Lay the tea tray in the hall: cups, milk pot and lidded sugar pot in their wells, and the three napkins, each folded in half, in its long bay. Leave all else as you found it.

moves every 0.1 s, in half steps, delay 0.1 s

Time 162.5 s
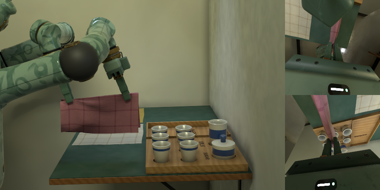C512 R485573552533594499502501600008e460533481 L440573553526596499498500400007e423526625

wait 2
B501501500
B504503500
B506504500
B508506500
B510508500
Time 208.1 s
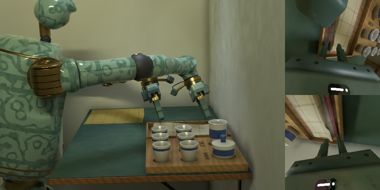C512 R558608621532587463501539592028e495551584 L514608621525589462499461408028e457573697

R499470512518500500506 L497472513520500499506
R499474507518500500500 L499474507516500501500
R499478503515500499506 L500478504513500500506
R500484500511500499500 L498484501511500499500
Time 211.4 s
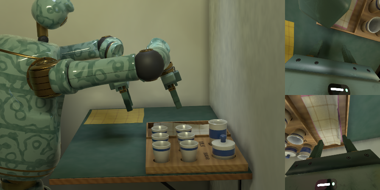C512 R528594611532595501496500600062e501544538 L483594609526597501504500400062e458542680

B471498561
B468497568
R497498499 B466497573
L497498499 B465497575
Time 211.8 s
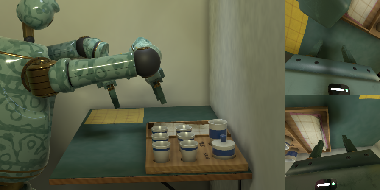C512 R512594632532595507478500598062e499544556 L468594622525597506521500402062e431542687

B464497576
B464497576
B467497571
B470497566
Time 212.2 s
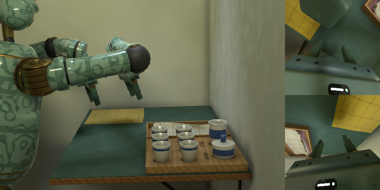C512 R483594657529595515454500589062e489544583 L443593637523597512546500411062e387542690

B473498557
B477499548
B482499537
B488500526
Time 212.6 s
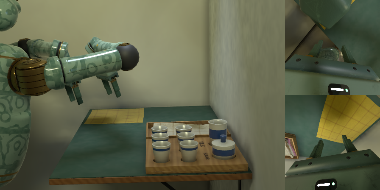C512 R464594668527595519441500581062e482544593 L428593642521597515558500419062e368542687

B494500513
hold
hold
hold
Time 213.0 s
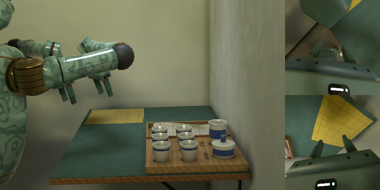C512 R457594671526595520437500578062e479544597 L422594643520597516562500422062e360542685

hold
hold
R504500503500502500500 L503500505500502500500
R510502506500504500500 L506500513500504500500
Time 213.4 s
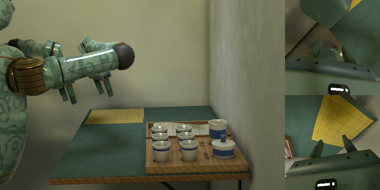C512 R457594671526595520438500578062e479544597 L423593643520597516562500422062e360542685

R518504514500508500500 L511502522500508500500
R527504518500512500500 L516504532500512500500
R536504523500518500500 L520506546500518500500
R540506523500522500500 L521506552500522500500
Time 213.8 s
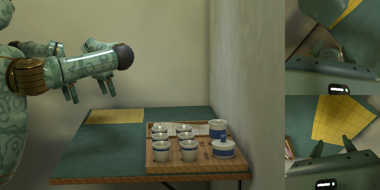C512 R461595673527595519442500582062e478544598 L425594648521597515557500418062e359545687

R544508521502526499500 L521506557502526499500
R544506521502530499500 L523506560502528499500e483546515
R543506519500532500500 L525506564500530500500
R540506518500530500500 L525508564500532500500
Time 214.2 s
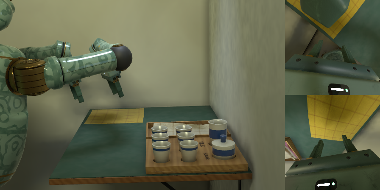C512 R472597679530595512462500593062e475546604 L430596662523597510538500408062e355556691

R540508518502530499500 L526508563502532499500
R539510516502530499500 L528508562502530499500
R537514515500530500500 L530512561500528500500
R533518517500528500500 L530520557500526500500
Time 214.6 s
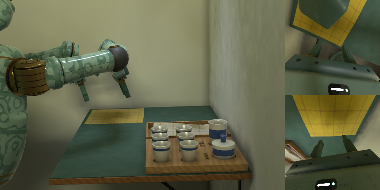C512 R481599683532595505484500599062e472547609 L436599676525597504516500401062e355562690

R528528515502522499500 L526528549501524497500
R520536510502518499500 L521534539501520497500
R512536505500512500500 L513536522502512499500
R506534504 L507534510
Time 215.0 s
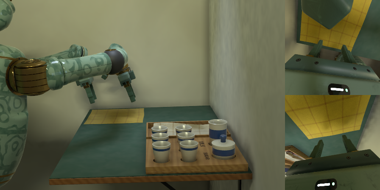C512 R486605686532595500499500600062e469551613 L441605686526597499501499400062e356566688

R503526501 L503526501
R500516500 L500516500
hold
R497500499 L499500498
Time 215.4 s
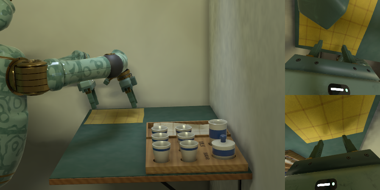C512 R487611686532595499502500600062e468554614 L442611687526597500498500400062e357570687

hold
R499498498
R499498498500500500490 L499500498500502500490
R499502498 L499504498
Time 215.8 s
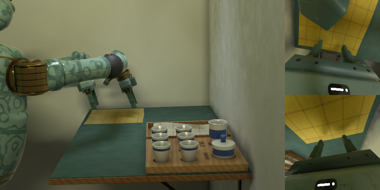C512 R487611686532595500502500600062e468554614 L442611687526597500499500400062e357570687

R500508500 L500508500
R500518500499502498500 L498518501
R498526501 L498526501
R497528499 L499528503
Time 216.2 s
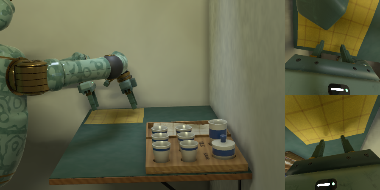C512 R487614686533594499502500600052e467556615 L442614687525597499498500400052e357572687

R499526498 L500528500499500498500
R499520498 L500520500
R500512500 L498512501
R500504500
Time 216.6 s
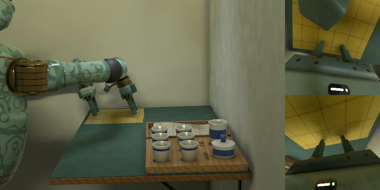C512 R487619686533594499502501600052e467559615 L442619687526596499498500400052e356574686

L499500498
hold
hold
hold
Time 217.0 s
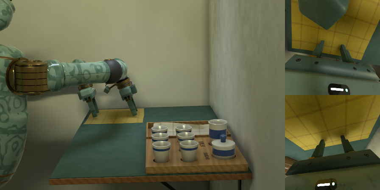C512 R487620686533594499502500600052e467559615 L442620687526596499498500400052e356575686

R499500498 L500502500
R501504497 L500504500
R502506499 L502504499
R502504499 L502504499
R500504500 L501504497
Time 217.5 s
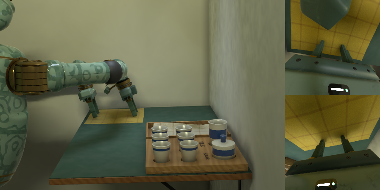C512 R487621686533594499502501600052e467560615 L442621687526597499498500400052e356575686

R502506499 L499506498
hold
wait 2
L500506500
hold
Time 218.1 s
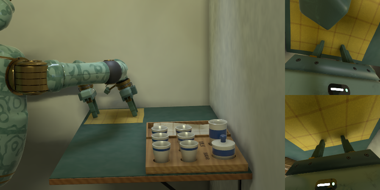C512 R487621686533594499502501600052e466560615 L442621687527596499498499400052e356576686

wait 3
R500504500498500501500 L500506500498500501500
hold
R502506499
hold
